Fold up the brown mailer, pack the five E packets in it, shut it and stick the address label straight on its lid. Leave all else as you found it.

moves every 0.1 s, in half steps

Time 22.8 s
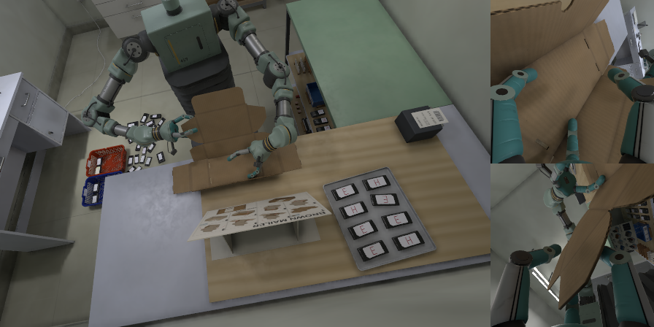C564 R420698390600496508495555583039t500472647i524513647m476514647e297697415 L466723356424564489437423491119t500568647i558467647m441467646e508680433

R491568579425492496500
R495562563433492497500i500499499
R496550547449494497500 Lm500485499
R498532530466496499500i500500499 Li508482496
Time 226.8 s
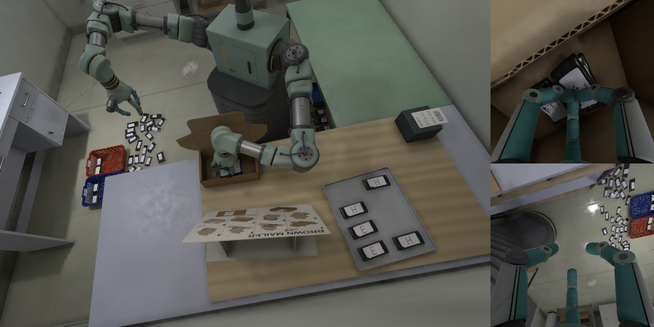C564 R357681406500600500419500558050t500467647i528516647m471516647e350624477 L448727352486599498402486489001t500514632i506499634m495499633e524676335

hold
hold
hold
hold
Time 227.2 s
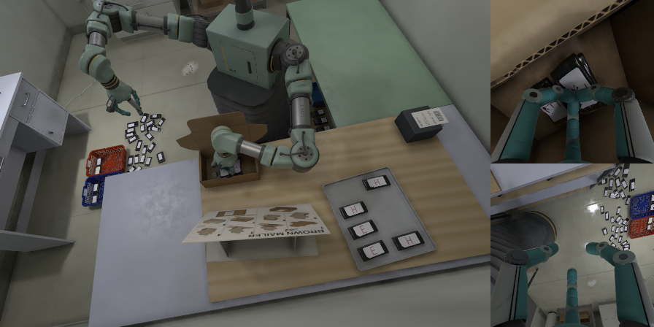C564 R357681406500600500419500558050t500467647i528516647m471516647e350624477 L448727352486599498402486489001t500515632i506499634m495498633e524676335

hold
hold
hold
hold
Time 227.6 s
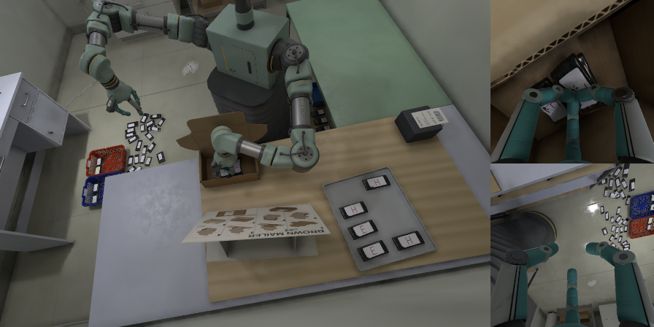C564 R357681406500600500419500558050t500467647i528516647m471516647e350624477 L448727352486599498402486489001t500514632i506499634m495498633e524676335

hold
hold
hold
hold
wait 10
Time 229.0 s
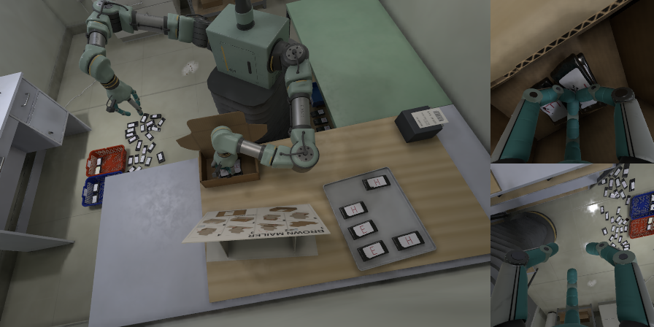C564 R357681406500600500419500558050t500467647i528516647m471516647e350624477 L448727352486599498402486489001t500514632i506499634m495498633e524676335

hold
Lt500496498i491502494m508503494
Lt500503499i502497497m498497497
Lt500511501i514489498m485490499
Lt500514501i519487500m480488500
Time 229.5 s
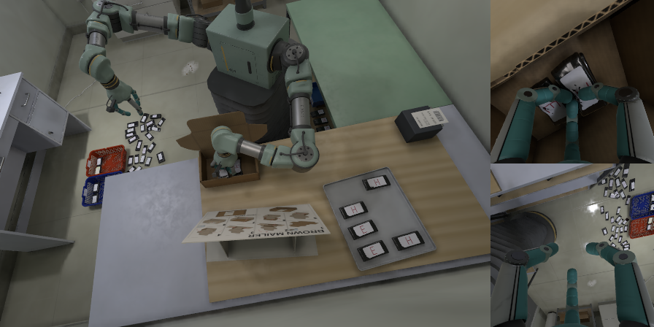C564 R357681406500600500419500558050t500467647i528516647m471516647e350624477 L448727352486599498402486489017t500521633i512493632m488493632e524676335

Lt500512500i519488500m480489500
Li510494500m489494500
Lt500502500i504498500m496498500
Lt500499500m500500501
hold
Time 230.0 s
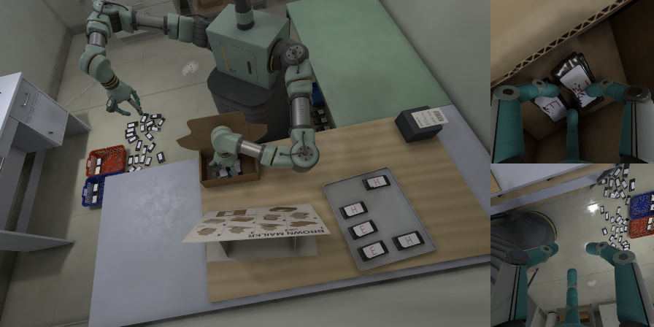C564 R357681406500600500419500558050t500467647i528516647m471516647e350624477 L448727352486599498402486489043t500530633i526485632m474485633e524676335

hold
Li499500500
hold
L503488500
L507464497
L516426495
L529380495
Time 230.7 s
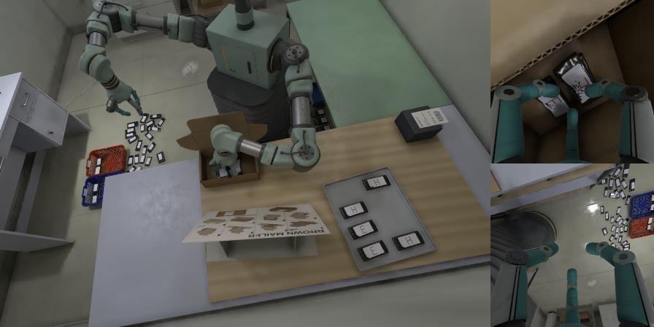C564 R357681406500600500419500558050t500467647i528516647m471516647e350624477 L449723352486599498402486489042t500529633i525485632m475486633e525672335

L562362497e548420492
L617380501
L669416500500498500500
L705446497502490499500
